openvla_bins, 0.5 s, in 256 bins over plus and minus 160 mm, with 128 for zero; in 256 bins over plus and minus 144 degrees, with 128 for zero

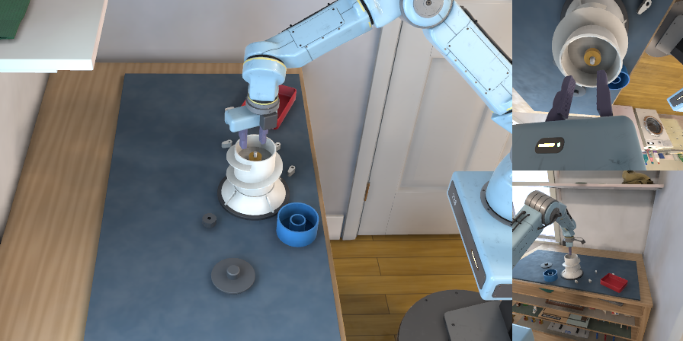R 9 -70 1489, -4 72 69, 91 -26 33, 35. Base. Camera 1158, 4 -72 -69

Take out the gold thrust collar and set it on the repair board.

133 128 134 128 129 129 122 128 128 128
